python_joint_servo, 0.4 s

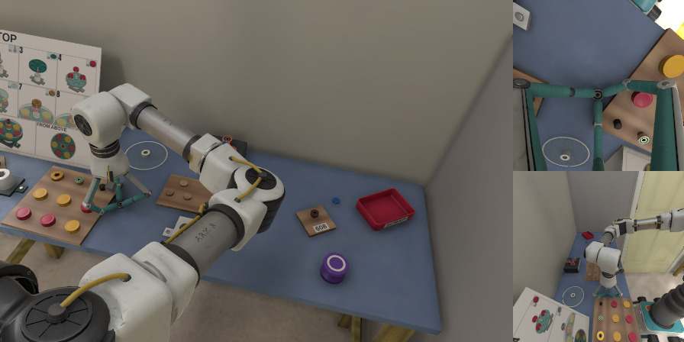R joints 80 20 -79 95 -106 97 158, 489 43 784, 0 0 -100, -7 100 0, 14, tips 0 -13 166, 12 7 167, -12 7 167. Torso joints 261. Base. Camera -39 -403 1573, 70 15 -70, 28 -96 8
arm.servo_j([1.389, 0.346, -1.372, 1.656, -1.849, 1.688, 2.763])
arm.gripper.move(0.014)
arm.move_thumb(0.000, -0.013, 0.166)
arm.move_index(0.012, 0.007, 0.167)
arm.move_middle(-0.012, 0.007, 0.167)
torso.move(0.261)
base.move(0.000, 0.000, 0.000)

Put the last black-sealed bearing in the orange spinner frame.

arm.servo_j([1.403, 0.462, -1.359, 1.887, -1.954, 1.640, 2.860])
arm.gripper.move(0.000)
arm.move_thumb(0.000, -0.004, 0.162)
arm.move_index(0.000, 0.000, 0.160)
arm.move_middle(-0.001, 0.001, 0.161)
